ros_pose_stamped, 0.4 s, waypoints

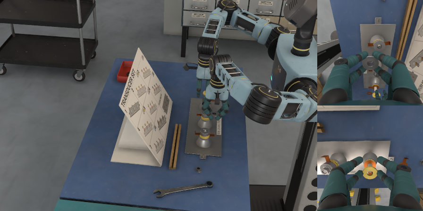R 388 -113 91, -1 0 -100, -11 -99 0, 30, tips 19 -23 131, 19 23 131, -19 24 131, -19 -24 131. L 362 113 137, 0 0 -100, 99 -11 0, 8, tips 20 12 129, 19 -12 129, -19 -15 130, -19 15 130. Base. Camera 565 1517 1164, 1 -82 -58, -100 -2 2
right_pose: {position: {x: 0.3885, y: -0.1128, z: 0.0907}, orientation: {x: -0.999, y: 0.053, z: 0.003, w: 0.000}}
right_gripper: {position: 0.0301}
right_thumb: {thumb_x: 0.0187, thumb_y: -0.0231, thumb_z: 0.1311}
right_index: {index_x: 0.0186, index_y: 0.0233, index_z: 0.1312}
right_middle: {middle_x: -0.0186, middle_y: 0.0236, middle_z: 0.1313}
right_ring: {ring_x: -0.0186, ring_y: -0.0244, ring_z: 0.1314}
left_pose: {position: {x: 0.3616, y: 0.1129, z: 0.1368}, orientation: {x: -0.744, y: -0.669, z: -0.002, w: 0.000}}
left_gripper: {position: 0.0080}
left_thumb: {thumb_x: 0.0200, thumb_y: 0.0124, thumb_z: 0.1291}
left_index: {index_x: 0.0186, index_y: -0.0118, index_z: 0.1295}
left_middle: {middle_x: -0.0186, middle_y: -0.0152, middle_z: 0.1302}
left_ring: {ring_x: -0.0186, ring_y: 0.0151, ring_z: 0.1301}
base: {forward: 0.0000, left: 0.0000, turn_left: 0.000}

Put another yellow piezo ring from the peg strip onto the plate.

right_pose: {position: {x: 0.3883, y: -0.1124, z: 0.0633}, orientation: {x: -0.999, y: 0.053, z: 0.003, w: 0.001}}
right_gripper: {position: 0.0299}
right_thumb: {thumb_x: 0.0187, thumb_y: -0.0227, thumb_z: 0.1312}
right_index: {index_x: 0.0186, index_y: 0.0228, index_z: 0.1315}
right_middle: {middle_x: -0.0186, middle_y: 0.0096, middle_z: 0.1273}
right_ring: {ring_x: -0.0186, ring_y: -0.0094, ring_z: 0.1274}
left_pose: {position: {x: 0.3617, y: 0.1131, z: 0.1370}, orientation: {x: -0.744, y: -0.669, z: -0.002, w: 0.000}}
left_gripper: {position: 0.0005}
left_thumb: {thumb_x: 0.0190, thumb_y: 0.0058, thumb_z: 0.1264}
left_index: {index_x: 0.0186, index_y: -0.0005, index_z: 0.1250}
left_middle: {middle_x: -0.0186, middle_y: -0.0019, middle_z: 0.1248}
left_ring: {ring_x: -0.0186, ring_y: 0.0018, ring_z: 0.1248}
base: {forward: 0.0001, left: 0.0000, turn_left: 0.000}
